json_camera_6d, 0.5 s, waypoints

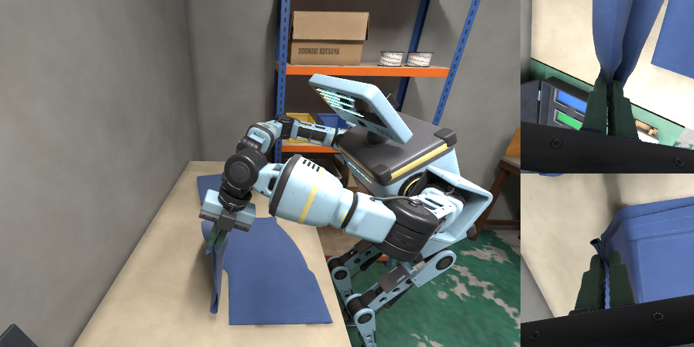R -117 76 1022, -38 83 41, 92 32 21, 6. L -106 160 588, -38 83 41, 92 32 20, 4. Base. Camera 676, 1 -89 -45
{"right": {"position": [-0.117, 0.076, 1.022], "rotation": [-0.037, -0.458, 0.888, 0.924, 0.323, 0.205], "gripper": 0.006}, "left": {"position": [-0.106, 0.160, 0.588], "rotation": [-0.033, -0.456, 0.890, 0.924, 0.325, 0.201], "gripper": 0.004}, "base": [0.000, 0.000, 0.000]}

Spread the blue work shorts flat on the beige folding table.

{"right": {"position": [-0.103, 0.092, 1.027], "rotation": [-0.036, -0.452, 0.891, 0.898, 0.377, 0.227], "gripper": 0.004}, "left": {"position": [-0.078, 0.191, 0.596], "rotation": [-0.024, -0.449, 0.893, 0.909, 0.363, 0.207], "gripper": 0.000}, "base": [0.000, 0.000, 0.000]}
